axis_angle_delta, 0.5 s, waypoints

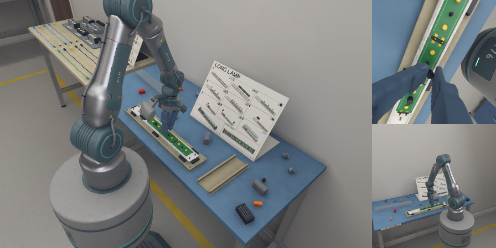R 366 81 65, -22 -3 -98, -97 -10 22, 12. Base. Camera -191 -643 853, 53 56 -64, 73 -68 1

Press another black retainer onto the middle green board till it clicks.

position: 0.3 -0.7 -1.1; rotation: 0.00 -0.02 -1.00 9.2; gripper: 1.0
base: 0.0 0.0 0.0
